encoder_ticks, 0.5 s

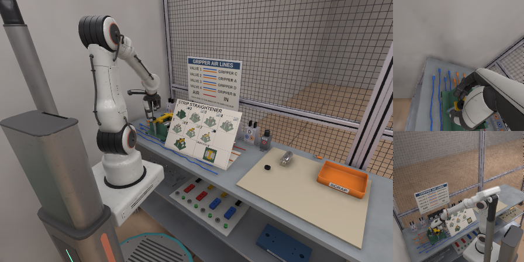R joints -16 -1 130 36 26 -69, 511 207 148, 0 0 -100, 75 67 0, 39, tips 21 37 177, 34 96 178, 9 99 179, -14 57 94, -31 56 85. Torso joints 571. Base. Camera -408 -561 640, 80 39 -45, 43 -90 -2
1871,2039,3522,2461,2347,1265,39,21,37,177,34,96,178,9,99,179,-14,57,94,-31,56,85,571,0,0,2048

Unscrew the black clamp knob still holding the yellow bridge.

1901,2079,3477,2463,2375,1226,36,22,37,176,34,95,177,9,96,178,-14,57,94,-30,56,84,571,0,0,2048
